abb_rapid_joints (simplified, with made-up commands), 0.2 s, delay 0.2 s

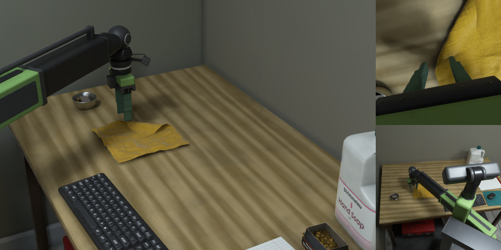R joints -74 262 0 -90 34, 261 750 45, 1 0 -100, 64 -77 0, 50. Torso joints 476. Camera 886 -944 948, -21 86 -47, 97 23 -1
MoveAbsJ [-73.5,262.1,0.4,-90.1,33.9], v10, fine, tool0;
g_MoveTo 49.7;
Set_torso [476.4];

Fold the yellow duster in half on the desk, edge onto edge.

Set_torso [492.2];
